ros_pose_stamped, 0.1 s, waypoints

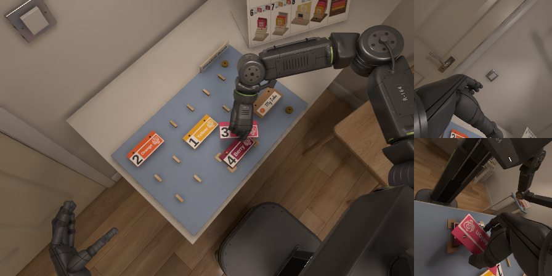R 458 -128 83, 11 11 -99, -71 71 0, 32, tips 13 9 105, 13 70 105, 5 36 58, -8 35 51, -18 34 47. L 506 290 340, 25 -97 1, -97 -25 1, 81, tips 13 10 103, 18 -89 104, 3 -89 105, -11 -90 102, -24 -88 86. Camera 342 179 868, 20 -26 -94, -74 -67 3
right_pose: {position: {x: 0.4576, y: -0.1276, z: 0.0832}, orientation: {x: -0.381, y: 0.921, z: 0.028, w: 0.070}}
right_gripper: {position: 0.0319}
right_thumb: {thumb_x: 0.0127, thumb_y: 0.0085, thumb_z: 0.1046}
right_index: {index_x: 0.0127, index_y: 0.0696, index_z: 0.1054}
right_middle: {middle_x: 0.0050, middle_y: 0.0364, middle_z: 0.0578}
right_ring: {ring_x: -0.0081, ring_y: 0.0345, ring_z: 0.0512}
right_little: {little_x: -0.0183, little_y: 0.0338, little_z: 0.0466}
left_pose: {position: {x: 0.5055, y: 0.2901, z: 0.3399}, orientation: {x: 0.559, y: -0.428, z: 0.561, w: 0.435}}
left_gripper: {position: 0.0806}
left_thumb: {thumb_x: 0.0126, thumb_y: 0.0103, thumb_z: 0.1033}
left_index: {index_x: 0.0178, index_y: -0.0890, index_z: 0.1043}
left_middle: {middle_x: 0.0033, middle_y: -0.0895, middle_z: 0.1053}
left_ring: {ring_x: -0.0106, ring_y: -0.0901, ring_z: 0.1021}
left_little: {little_x: -0.0236, little_y: -0.0879, little_z: 0.0858}

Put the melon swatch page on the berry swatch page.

right_pose: {position: {x: 0.4471, y: -0.1164, z: 0.0802}, orientation: {x: -0.514, y: 0.854, z: 0.038, w: 0.065}}
right_gripper: {position: 0.0177}
right_thumb: {thumb_x: 0.0132, thumb_y: 0.0129, thumb_z: 0.1045}
right_index: {index_x: 0.0133, index_y: 0.0658, index_z: 0.1054}
right_ring: {ring_x: -0.0081, ring_y: 0.0346, ring_z: 0.0510}
right_little: {little_x: -0.0181, little_y: 0.0339, little_z: 0.0466}
left_pose: {position: {x: 0.5055, y: 0.2905, z: 0.3399}, orientation: {x: 0.559, y: -0.429, z: 0.561, w: 0.435}}
